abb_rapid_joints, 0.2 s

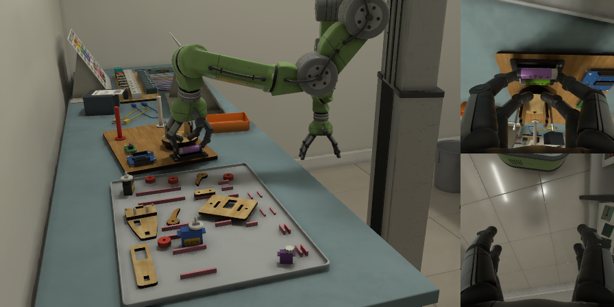R joints 92 -14 25 45 162 66 62, 71 -458 601, 0 0 -100, 99 13 0, 126, tips 18 -74 147, 18 74 147, -18 74 147, -18 -74 147. L joints 4 -8 35 78 159 118 -14, 505 146 875, 15 -30 -94, 89 45 -1, 59, tips 18 37 147, 18 -38 147, -18 -14 142, -18 14 142. Torso joints 788. Base. Camera 284 1371 1314, 8 -93 -36, -100 -7 -3
T_ROB_R: MoveAbsJ [92.3,-13.7,24.7,45.1,162.1,65.9,62.1], vmax, fine, tool0;
T_ROB_R: g_MoveTo 126.1;
T_ROB_R: Set_thumb [18.4,-73.9,146.7];
T_ROB_R: Set_index [18.4,73.7,146.7];
T_ROB_R: Set_middle [-18.4,73.7,146.7];
T_ROB_R: Set_ring [-18.4,-73.7,146.7];
T_ROB_L: MoveAbsJ [3.8,-8.1,34.6,77.5,158.5,118.1,-13.6], vmax, fine, tool0;
T_ROB_L: g_MoveTo 59.1;
T_ROB_L: Set_thumb [18.3,37.1,146.6];
T_ROB_L: Set_index [18.4,-38.0,146.6];
T_ROB_L: Set_middle [-18.4,-13.6,142.0];
T_ROB_L: Set_ring [-18.4,13.6,141.9];
Set_torso [787.9];
Set_base [0.0,0.0,0.0];

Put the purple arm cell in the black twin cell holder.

T_ROB_R: Set_thumb [18.4,-73.8,146.7];
T_ROB_R: Set_index [18.4,73.6,146.7];
T_ROB_R: Set_middle [-18.4,73.6,146.7];
T_ROB_R: Set_ring [-18.4,-73.6,146.7];
T_ROB_L: MoveAbsJ [3.8,-8.1,34.3,77.5,158.8,117.6,-13.4], vmax, fine, tool0;
T_ROB_L: g_MoveTo 44.4;
T_ROB_L: Set_thumb [18.3,19.0,142.9];
T_ROB_L: Set_index [18.4,-13.2,141.7];
T_ROB_L: Set_middle [-18.4,-12.8,141.7];
T_ROB_L: Set_ring [-18.4,12.7,141.6];
Set_base [0.0,0.1,0.0];
